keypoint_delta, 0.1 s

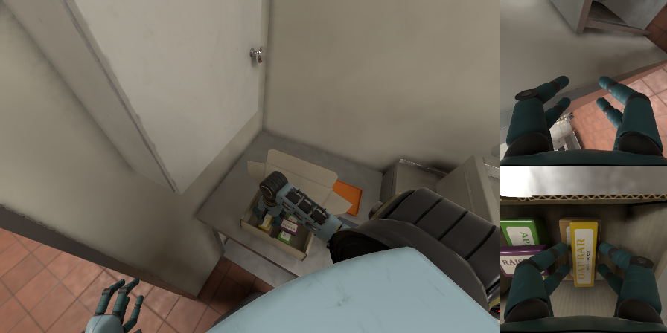R 73 700 321, 0 100 0, -87 0 48, 43, tips 19 -30 131, 19 30 131, -19 30 131, -19 -29 131. L -317 597 59, -5 58 82, 4 82 -58, 40, tips 19 28 131, 19 -28 131, -19 -28 131, -19 28 131. Base. Head -31 50. Camera 753, 0 77 64, 100 0 0

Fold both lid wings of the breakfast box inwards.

R500472501505501498496501501t500500500i500500500m500500500r500500500 L500500500500504497500496503t500500500i500500500m500500500r500500500 B500500500 E501500
